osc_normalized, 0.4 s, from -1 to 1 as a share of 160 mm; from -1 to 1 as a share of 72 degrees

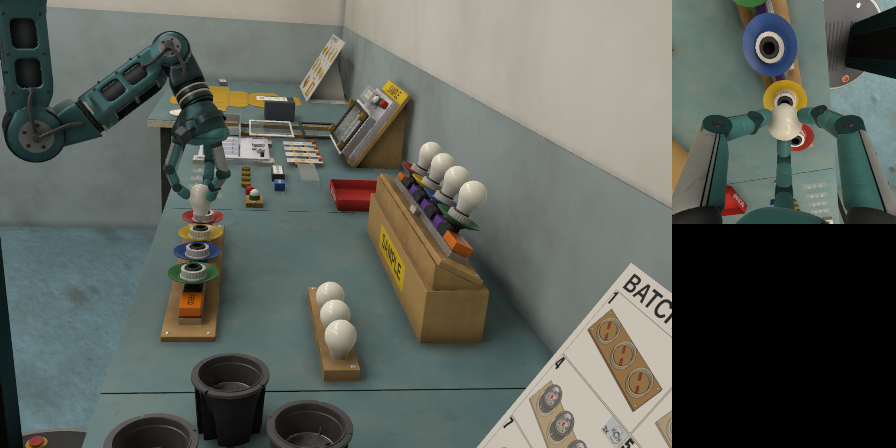R 335 75 943, 1 0 -100, -82 57 -1, 34, tips 0 -24 151, 23 13 151, -22 13 151. Base. Camera 612 -1066 1318, -2 94 -34, 100 5 7

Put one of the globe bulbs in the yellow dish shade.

[-0.008, 0.002, -0.010, 0.000, 0.000, 0.000, 0.73, 0.000, -0.054, 0.036, 0.055, 0.031, 0.049, -0.055, 0.031, 0.049, 0.000, 0.000, 0.000]
